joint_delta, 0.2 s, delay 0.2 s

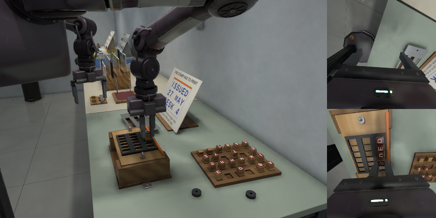R joints 92 35 -117 123 -67 -13 109, 332 -120 862, 0 0 -100, 91 -41 0, 17. L joints 90 69 -109 130 -75 -12 52, 330 256 891, 0 0 -100, 99 -13 0, 110. Torso joints 757. Base. Camera -87 -661 1203, 63 69 -36, 74 -67 -1

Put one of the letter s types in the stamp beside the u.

R487497493488510489489483 B500500500
